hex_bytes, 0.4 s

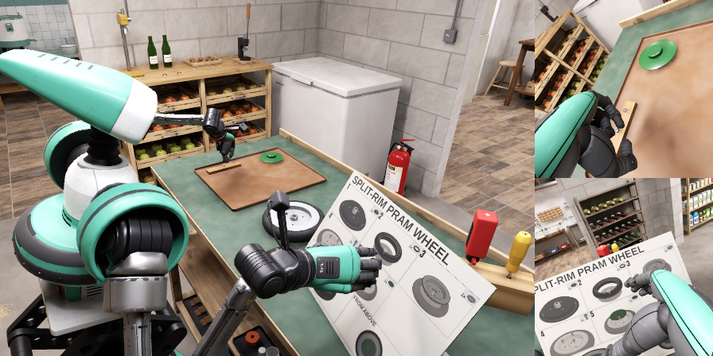R 138 465 554, 23 56 80, 97 -9 -22, 96, tips 15 -12 123, 21 106 124, 4 106 125, -13 107 122, -28 104 102. L -142 635 1290, 1 100 0, -20 1 -98, 8, tips 18 -30 106, 18 -63 108, 6 -43 74, -10 -40 66, -21 -39 59. Base. Camera 1523, 0 48 88, 100 0 0

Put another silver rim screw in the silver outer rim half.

80080080080080080000080080080080080080080080080080080080080080080066C6699707EE802764E96800800800800800800800800800800800800800800800800800800
